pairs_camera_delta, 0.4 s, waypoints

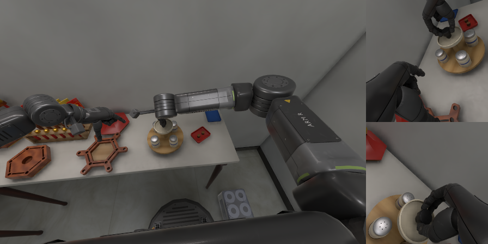R -96 0 622, 0 63 77, -24 -75 61, 24, tips 15 28 125, 23 67 125, 6 67 125, -10 43 56, -22 42 50. L -299 32 553, 0 63 78, -59 62 -51, 72, tips 15 12 123, 16 -106 124, 7 -44 74, -10 -40 66, -22 -39 60. Base. Head -6 50. Camera 653, 0 -63 -78

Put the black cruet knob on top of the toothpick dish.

R: position x=+1 y=-2 z=+2 rotation rx=-0.1 ry=+31.5 rz=+38.2 grip=-15 thumb thumb_x=+1 thumb_y=+14 thumb_z=-4 index index_x=-1 index_y=-6 index_z=-1 middle middle_x=+0 middle_y=-7 middle_z=-2 ring ring_x=+0 ring_y=-1 ring_z=+0 little little_x=+0 little_y=+0 little_z=+0 | L: position x=+0 y=+0 z=+0 grip=-1 thumb thumb_x=+1 thumb_y=+0 thumb_z=+1 index index_x=+0 index_y=+0 index_z=+0 middle middle_x=+0 middle_y=+0 middle_z=+0 ring ring_x=+0 ring_y=+0 ring_z=-1 little little_x=+0 little_y=+0 little_z=+0 | base forward=+0 left=+0 turn_left=+0.0 | head pan=+0.1 tilt=-0.1
